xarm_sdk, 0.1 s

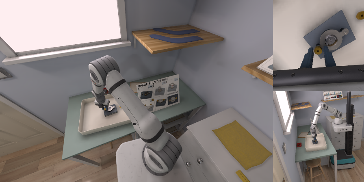R 524 296 71, 0 1 -100, -36 -93 -1, 25. Base. Head -14 48. Camera 0 131 828, 65 -16 -74, -24 -97 0
arm.set_servo_cartesian([523.8, 295.8, 71.0, -179.6, 0.4, -21.1])
arm.set_gripper_position(192)
base.move(0.0, 0.0, 0.0)
head.move(-13.9, 48.0)

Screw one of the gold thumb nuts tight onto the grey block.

arm.set_servo_cartesian([523.9, 295.9, 70.7, -179.7, -0.1, 8.9])
base.move(0.1, 0.0, 0.0)
head.move(-13.8, 47.9)
